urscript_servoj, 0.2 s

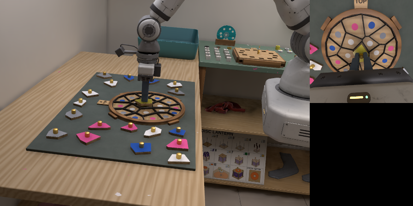R joints -16 37 110 -1 33 2, 547 140 47, 0 0 -100, 24 -97 1, 11. Torso joints 511. Camera 269 1085 447, 23 -89 -39, -96 -28 7
servoj([-0.2821, 0.6446, 1.9128, -0.0094, 0.5832, 0.0428])
rq_move(229)
set_torso([0.511])

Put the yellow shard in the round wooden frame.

servoj([-0.2760, 0.6550, 1.9130, 0.0064, 0.5718, 0.0235])
rq_move(255)
